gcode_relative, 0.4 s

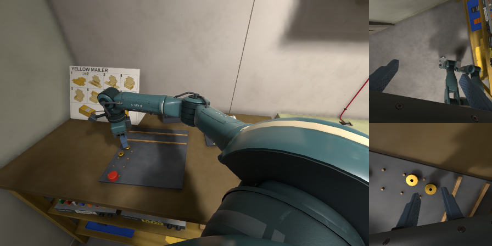R 586 -230 58, 0 0 -100, 89 -45 0, 38. L 402 421 359, 0 0 -100, 0 -100 0, 110. Base. Head -48 37. Camera 87 -65 500, 53 -59 -60, -74 -67 0

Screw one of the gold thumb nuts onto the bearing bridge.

T1 G91 G1 X-0.3 Y-0.2 Z-16.4
